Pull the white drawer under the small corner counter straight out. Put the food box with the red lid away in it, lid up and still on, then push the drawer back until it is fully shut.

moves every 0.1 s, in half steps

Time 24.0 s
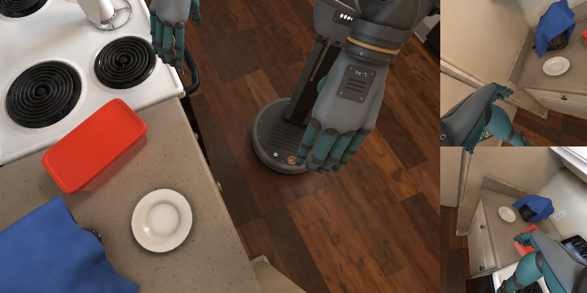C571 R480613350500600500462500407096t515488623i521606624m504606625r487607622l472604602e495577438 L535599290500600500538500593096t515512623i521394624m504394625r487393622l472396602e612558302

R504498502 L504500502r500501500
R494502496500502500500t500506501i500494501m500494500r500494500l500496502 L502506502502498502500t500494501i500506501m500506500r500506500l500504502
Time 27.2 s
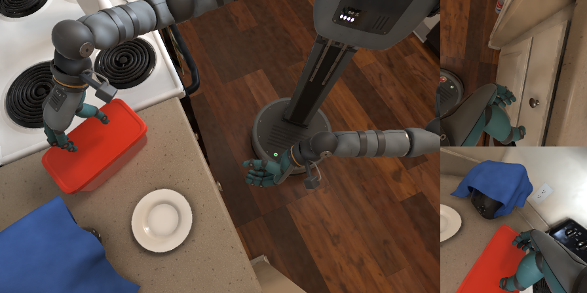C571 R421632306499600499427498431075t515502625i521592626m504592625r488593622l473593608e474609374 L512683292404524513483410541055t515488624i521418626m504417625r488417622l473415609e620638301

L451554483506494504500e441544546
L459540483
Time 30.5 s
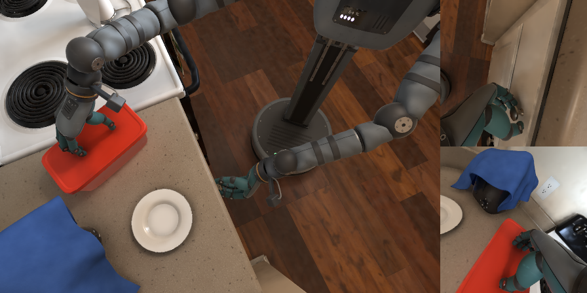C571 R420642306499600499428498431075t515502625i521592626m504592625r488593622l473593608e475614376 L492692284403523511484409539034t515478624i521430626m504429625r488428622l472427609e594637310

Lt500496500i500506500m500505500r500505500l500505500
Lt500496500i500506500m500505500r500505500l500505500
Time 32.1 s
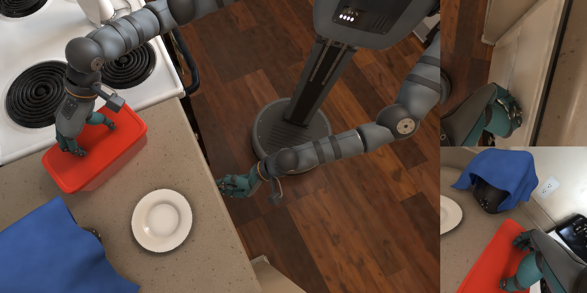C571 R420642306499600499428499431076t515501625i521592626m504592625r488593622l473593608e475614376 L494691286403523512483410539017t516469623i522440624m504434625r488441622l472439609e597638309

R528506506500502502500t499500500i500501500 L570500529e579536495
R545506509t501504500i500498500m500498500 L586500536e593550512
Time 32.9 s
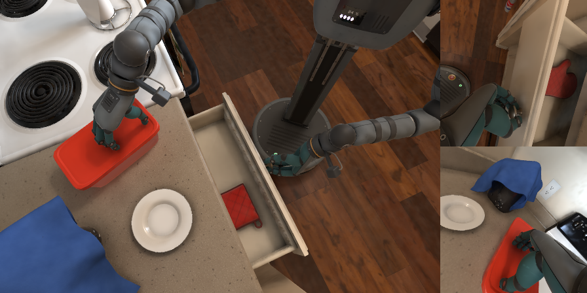C571 R442642310498600499426498433075t515501624i521592626m504592625r488592622l473593608e474617389 L532691302403523511483410539017t516469623i522440624m504434625r488441622l472439609e638655323

R569506511500502500500 L600500539
R569506511500502498500 L600500539e591482544
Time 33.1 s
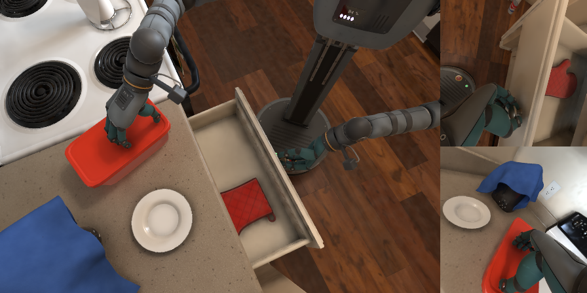C571 R449642311498600498425497433077t516500624i521592626m504592625r488593622l473593608e474618391 L542691306403523511483410539017t516469623i522440624m504434625r488441622l472439609e649654327

R569506511500502498500 L598500539e589474546
R567506511t501499501 L592500536
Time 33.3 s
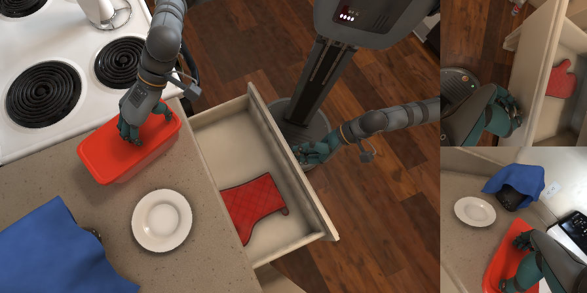C571 R454642312498600498425498434077t516500624i521592626m504592625r488593622l473593608e474618392 L550691309403523511483410539017t516469623i522440624m504434625r488441622l472439609e659651333

R559506510502502500500 L582500532
R548506507t500500501 L570500527
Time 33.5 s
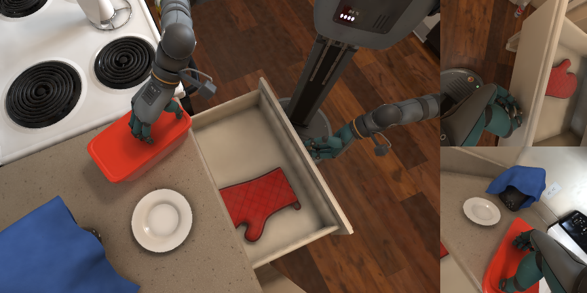C571 R462642313498600498424497435076t516500624i521592626m504592625r488593622l473593608e474618393 L562691314403523511483410539017t516469623i522440624m504434625r488441622l472439609e667646336

R536506504 L559500522t502464482m501515494
R524506504 L547500517e535468516
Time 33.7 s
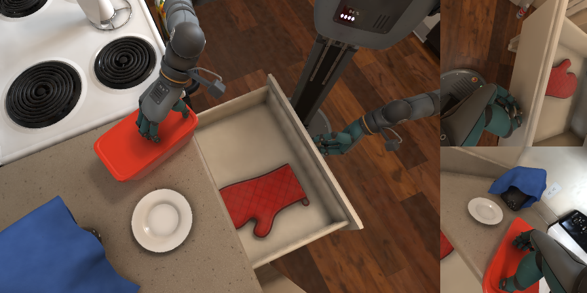C571 R466642313498600499424498435076t515501625i521592626m504592625r488593622l473593608e475619392 L568691317403523512483410539017t516469623i522440624m504434625r488441622l472439609e673642338

R514506503500502500500 L533500512e523478518
L522500505e513488511
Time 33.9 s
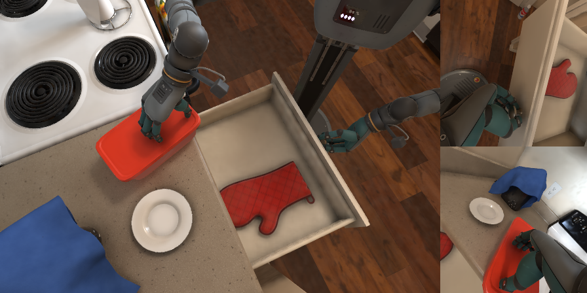C571 R466642313498600498424498435076t515501625i521592626m504593625r488593622l473593608e475619392 L572691318403523512483410539017t516469623i522440624m504434625r488441622l472439609e675639340

Rt501500499
hold
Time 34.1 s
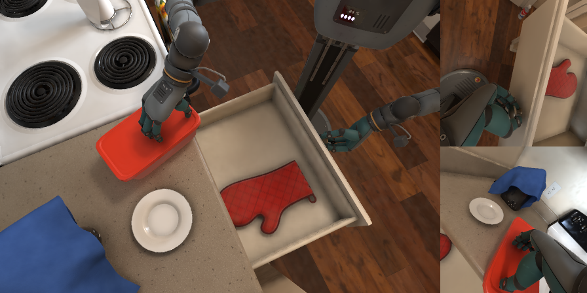C571 R467642313498600498424498435076t514502625i521592626m504593625r488593622l473593608e475619392 L573691319403523512483410539017t516469623i522440624m504434625r488441622l472439609e676639340

L504500498
Rt502499500
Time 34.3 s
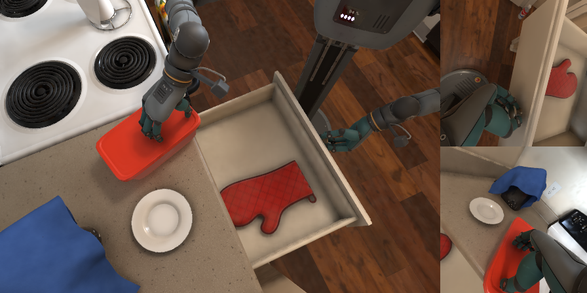C571 R467642313498600499424498435075t514502624i521592626m504593625r488593622l473593608e475619392 L573691319403523512483409539017t516469623i522440624m504434625r488441622l472439609e676639340

Rm500498500 L502500500500500500500
hold
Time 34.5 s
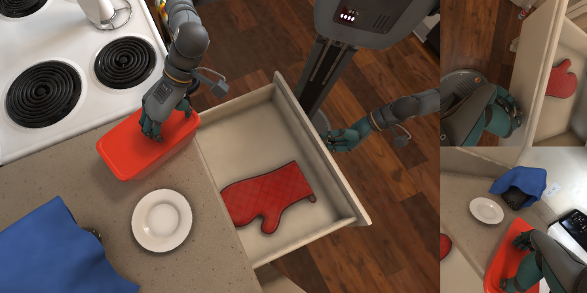C571 R467642313498600499424498435075t514502624i521592626m504592625r488593622l473593608e475619392 L573691319404524512483410539017t516469623i522440624m504434625r488441622l472439609e676639340

hold
Rt503500501
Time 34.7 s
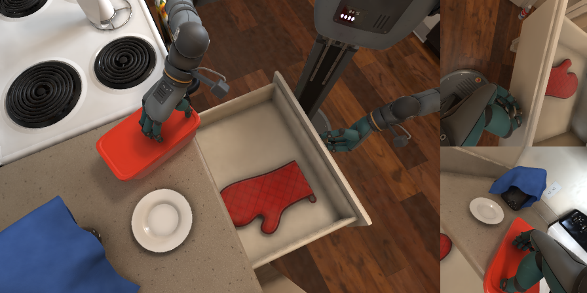C571 R467642313498600499424498435075t514502624i521592626m504592625r488593622l473593608e475619392 L573691319404524512482410539017t516469623i522440624m504434625r488441622l472439609e676639340

Lt501465484i498517494
Lt500482494i499508497m501507497
Rm501499501 Lt501500500i501500500m500501500
Rt503500500 Lt501501500i501499500m500499500r500499500l500499500
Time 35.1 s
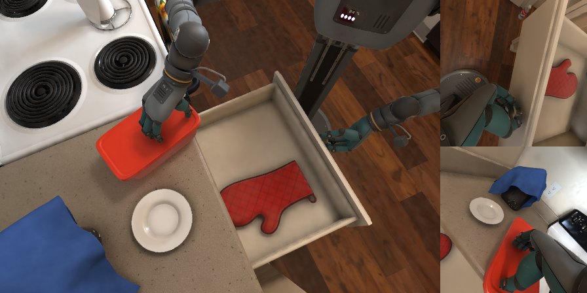C571 R467642313498600499424498435075t515502625i521592626m504591625r488593622l473593608e475619392 L573691319404524512483410539018t516470623i521440624m504434625r488441622l472439609e676639340

Lt500501500i500498500m500499500r500498500l500498500
Lt500501499i500498500m500498499r500497500l500497500
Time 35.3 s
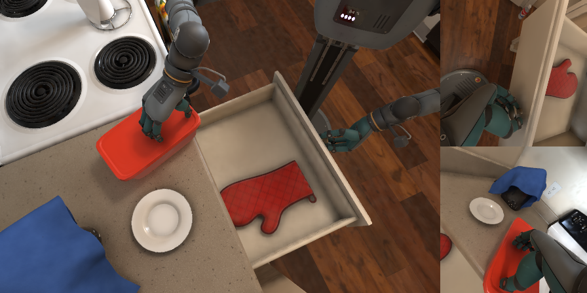C571 R467642313498600499424498435074t515502625i521592626m504591626r488593622l473593608e475619392 L573691319403523512483409539021t516472624i522439624m504432625r488440622l472438609e676639340

Lt500502500i500496501m500497500r500496500l500496500
Rm500500499 Lt499510500i500488501m500490500r500486500l499487500
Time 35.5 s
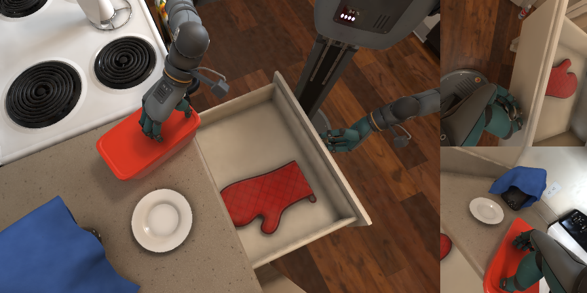C571 R467642313498600499424498435074t515502625i521592626m505591626r488593622l473593608e475619392 L573691319403523512483409539023t516473623i522438624m504431625r488437622l472436609e676639340

Lt499511500i499483501r500486500l500488500
Lt499508501i499483501m500495500l501490500
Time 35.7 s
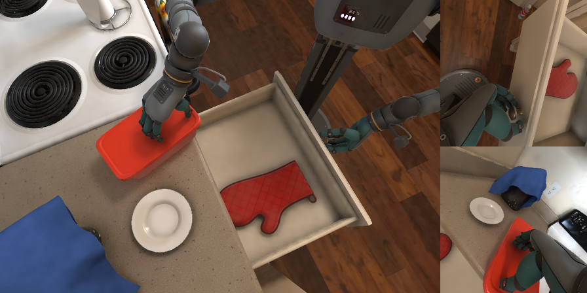C571 R467642313498600499424498435075t515502624i521592626m504591625r488593622l473593608e475619392 L573691319403523512483409539038t516480624i521429625m504424625r488427622l471426609e676639340

Rt503499500 Lt500503501i499488500m501500500l501495500
Rm499501501 Li500499500m500501500
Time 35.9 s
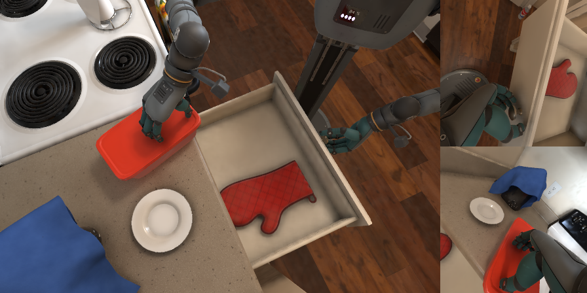C571 R467642313498600499424498435075t515502624i521592626m504591625r488593622l473593608e475619392 L573691319403523512483409539047t515483624i521420625m504423625r488424622l472422609e676639340

Lm500499500r500499500l500498500
R512506503500498500500 L514500507500500502500t500503500i500502500m500497500r500497500l500496500
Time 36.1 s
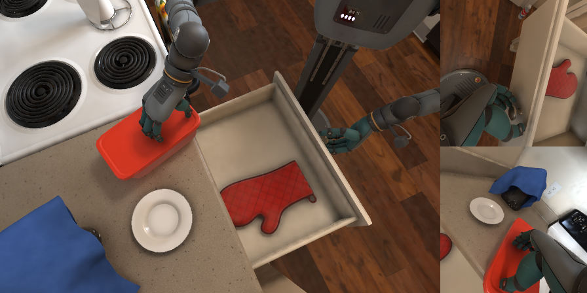C571 R467642313498600499424498435075t515502624i521592626m504591625r488593622l473593608e475619392 L573691319403523512483409539046t515483625i521419625m504424625r488424622l472422609e676639340

R526506506m500501500 L531500512r500497500
R538506507500498500500 L537494511492504501500l500498500
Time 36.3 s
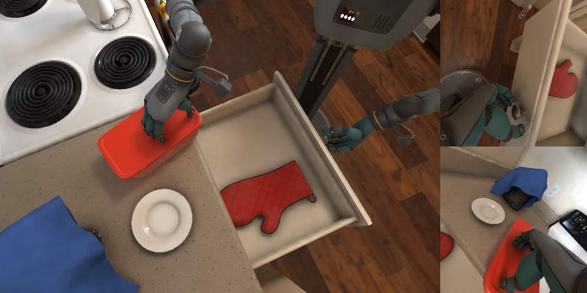C571 R469642314499600499424498435075t516502625i521592626m503592626r488593622l473593608e475619392 L576691320403523512483409539049t515485625i521421625m504421625r488421622l472418609e678636341

R544506507 L532484504478508500500e523472520
R538506507500498500500 L522476496470510498500e518480523
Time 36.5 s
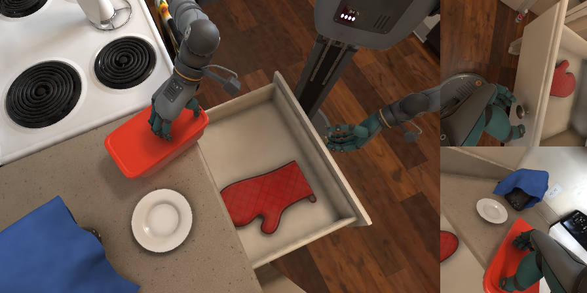C571 R473642314499600498425498434075t516502625i521592626m503592625r488593622l473593608e475620392 L579690320404523513485413546050t515486625i521421625m504421625r488421622l472418609e681633343

R530506506500496500500t501498500i500501500m501502500r500501500l500501500 L513474491468512498500t500499500r500501500e513484513
R518506505t500494500i500504500m501505500r500504500l500504499 L507472488468514498500t500493500i500506500m500506500r500506500l500505500e510486507
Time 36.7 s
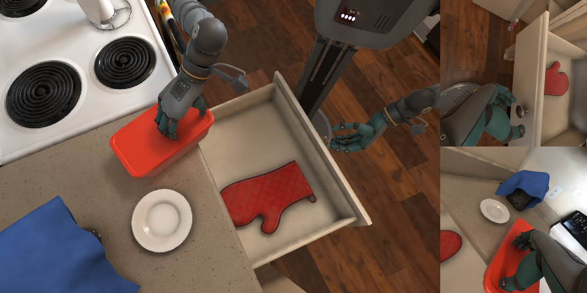C571 R476642315498600498425497433075t517502625i521592626m504593625r488593622l473593608e475620391 L581687319405526514486419557050t515486624i521421625m504421625r488421622l472418609e683631344

Rt500493500m501505500 L505472488466514498500t500488500i500511500m500512500r500512500l500511500e508488507
R506492502t500494499 L505474488466512498500t500488500i500512500m500512500r500512500l500511500
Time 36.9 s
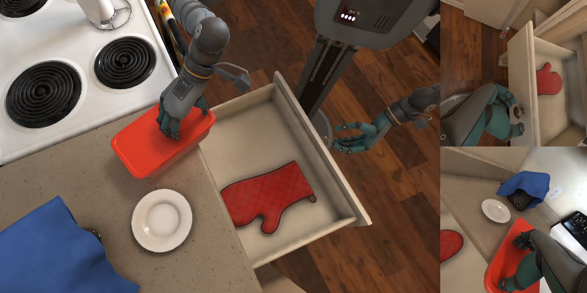C571 R477643315498600498426497433082t517498625i521595626m504595625r487596622l473596606e475620391 L582684318406529516489427568038t515480625i521426625m504427625r488427622l472424609e683629345

R504472502t499496499m500502500r500500499l500498501 L505472488468512500500t500490500i500511500m500510500r500506500l500511500
R485458507502502494500t499506500i500495500m500492500r500494500l500486503 L507472488468514500500t500490497i500505499m500502499r500504500l500505500
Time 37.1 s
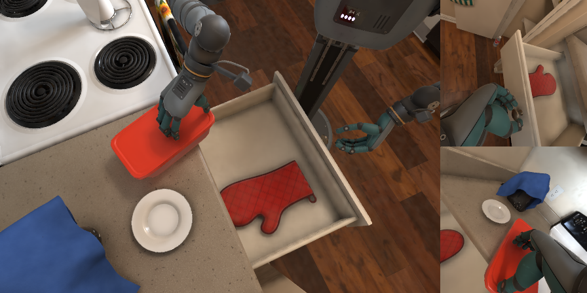C571 R477640315499600498426498433086t517495624i521596626m504597625r487596621l473596606e475620390 L582681316407532517492437577024t515473625i521434625m504434625r488433622l472431609e684628346

R461458513503506482500t498513500i500489500m500488500r500488500l500480503 L507474488466514498500t499500500i500501500m500502500r500503500
R440472520504508472500t499514500i500489500m500488500r500487500 L507474488466512498500t500496499i500502500m500501500l500501500
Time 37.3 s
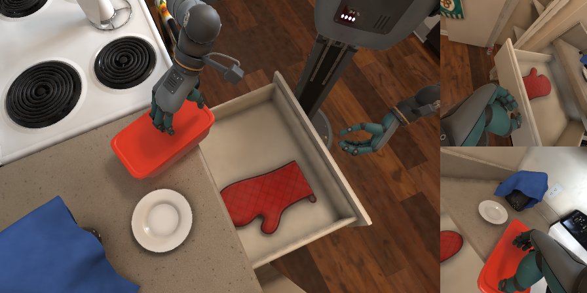C571 R473635316505600500424504435073t516502624i521590626m504590625r488590622l473583609e474618390 L583678315408535518496447585018t515468623i521436625m504434625r488435622l472433609e685626347

R428490525506510466500t499512500i500490500m500488500r500488500l500495500 L505472490468512498500t502484495i500510498m500506499
R424502527506510466500t500512500i500489500m500488500r500489500l500498500 L505472490468512500500t500500501i500501500m500501500
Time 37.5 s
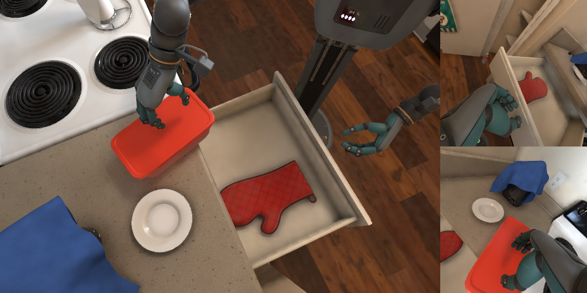C571 R466634319518598502423516438058t515510624i521583626m504583625r488582621l473577609e474616392 L583675313409538517500458591012t516464623i521439624m504437625r488436622l472434609e686625348

R424504525506510466500t500501500i500497500m500497500r500497500l500503500 L507474488466514500500t500496499i500502499m500502499
R426506525506510466500t501518498i500491499m500496499r500497500l500499500 L507474488466514498500t499510503i500495502m500498501
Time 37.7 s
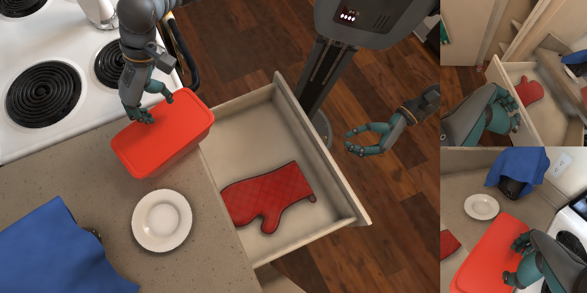C571 R457634321531595504424527441047t515515624i521578626m504577625r488576621l473577609e473615392 L584672312410541517505470595010t516464623i521439624m504438625r488436622l472434609e687624350

R428506523506510468500t500501500i500496500m500497500r500497500 L507474488468512498500m500499501
R436506524506510472500t500504500i500496500m500496500r500497500 L507474488468512500500
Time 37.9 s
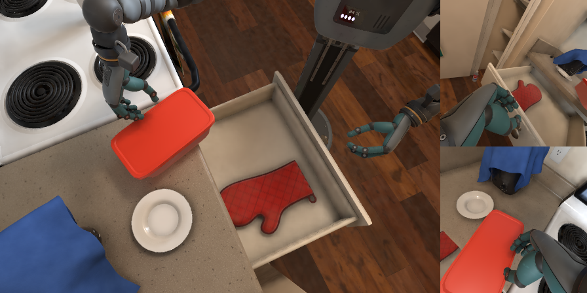C571 R450635324544590504426539445037t515523624i521574625m504576625r488576622l472577609e473613388 L585669310412544516509483598016t515467624i521437625m504437625r488436622l472434609e687623351

R448506521504508476500t501511498i500492499m500496500l500499500 L507472488468512500500
R463504515503506484500t502527493i500485496m500493498 L509472491466512498500
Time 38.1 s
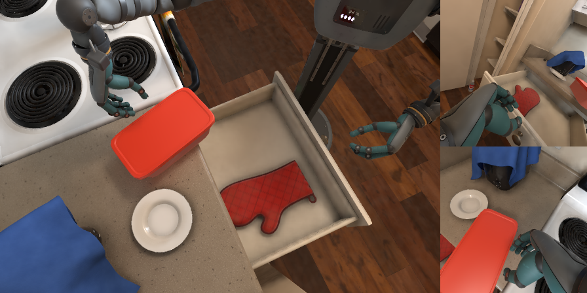C571 R444635326553585504429547447035t515523624i521572625m504573625r488574622l472576609e473612385 L585667309413546515514495599018t515469624i521436626m504437625r488436622l472434609e687622353

R475502510503504490500t500497500i500502500m499500500 L509474491466514498500
R488500505502502494500m500502501 L501472490468514500500
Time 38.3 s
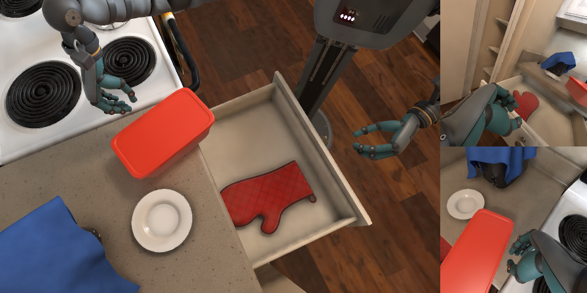C571 R441636327557582504431550449015t516537621i521564623m504570624r488574622l472576609e473610382 L586664308414549513519508598018t515470624i521436626m504437625r488436622l472434609e688622355

L491470487468512500500
Rt499494501 L471468490472512500500
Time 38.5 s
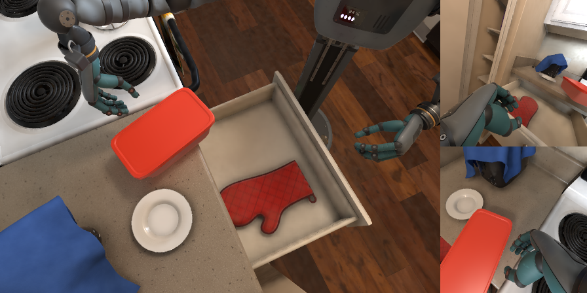C571 R440636327558581504431552449036t515522624i521573625m504573625r488574622l472576609e473609381 L585660306415551511524520595018t515470624i521436626m504437625r488436622l472434609e687623355

L446468492478510500500
L434468491482506499500
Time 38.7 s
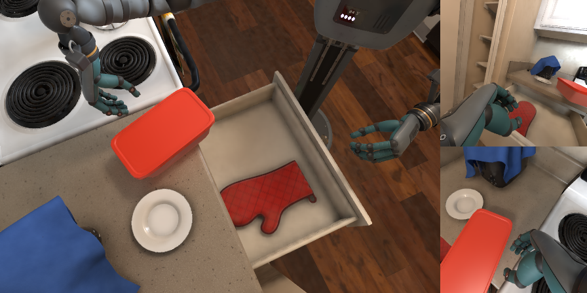C571 R440636327558582505431551449038t515520624i521573625m504573625r488574622l472576609e473609381 L579657305415552510528528592018t515470624i521436626m504437625r488436622l472434609e686626348

L434472495486504499500e469536432
L438478498490502499500e460546447
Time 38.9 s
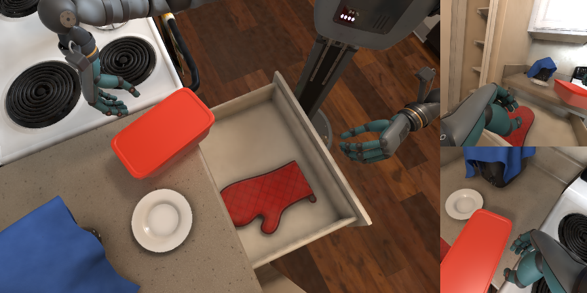C571 R440636327557582505431551449038t515520624i521573625m504573625r488574622l472576609e473609381 L571654304416553509530533590018t515470624i521436626m504437625r488436622l472434609e682629341

L434478499494502500500e449556452
L420474499492504499500e430562445
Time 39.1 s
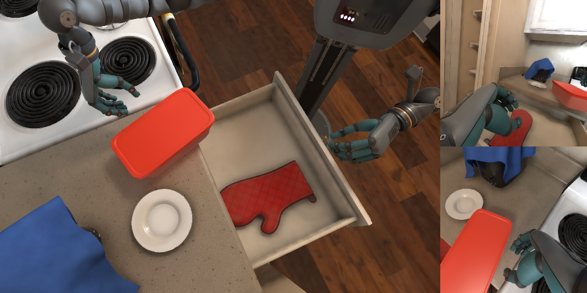C571 R440636327557582504431551449038t515520624i521573625m504573625r488574622l472576609e473609381 L563652304416554508531535588018t515470624i521436626m504437625r488436622l472434609e677635335

L408470498490504501500e412564438
L404468497490504501500e400556439
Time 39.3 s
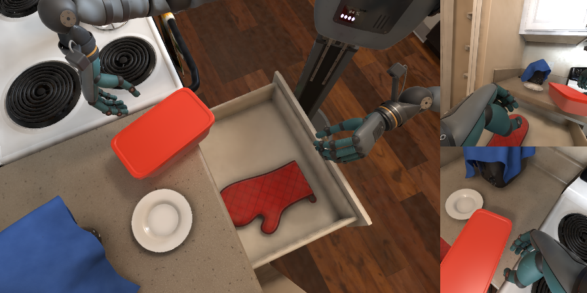C571 R440636327557582504431551449038t515520624i521573625m504573625r488574622l472576609e473609381 L556649303416554507532538587018t515470624i521436626m504437625r488436622l472434609e667643329

L406468496490504499500e394546445
R504498502 L406468498490504499500e389534452
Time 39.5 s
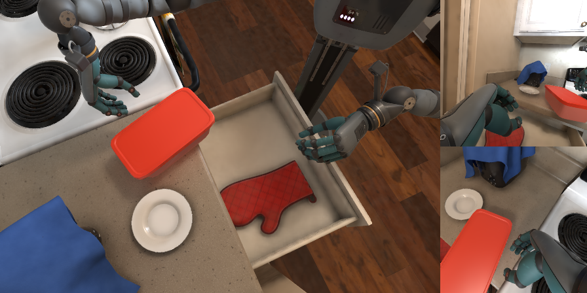C571 R440636327557582504431551449038t515520624i521573625m504573625r488574622l472576609e473609381 L542645303416554507534542584018t515470624i521436626m504437625r488436622l472434609e656648323

L406468498490504499500
L404468495490502499500
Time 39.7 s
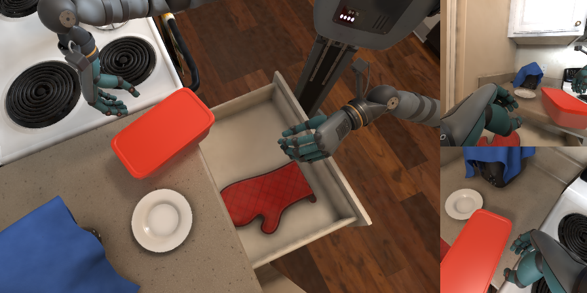C571 R440636327557582504431551449038t515520624i521573625m504573625r488574622l472576609e473609381 L531642303417555506536545582018t515470624i521436626m504437625r488436622l472434609e643650318

L404468495490502499500
L404470493490504501500
